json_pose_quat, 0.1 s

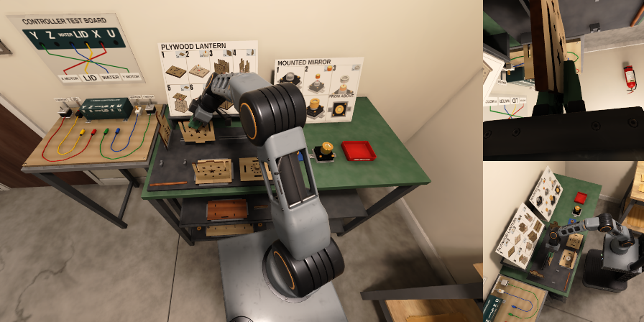R 593 222 178, 9 58 -81, -99 14 -1, 6. Camera 12 152 679, 59 -12 -80, -20 -98 0
{"arm": {"position": [0.593, 0.222, 0.178], "rotation": [0.235, -0.625, 0.717, 0.199], "gripper": 0.006}}

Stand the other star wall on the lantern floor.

{"arm": {"position": [0.547, 0.200, 0.177], "rotation": [0.232, -0.626, 0.717, 0.200], "gripper": 0.000}}
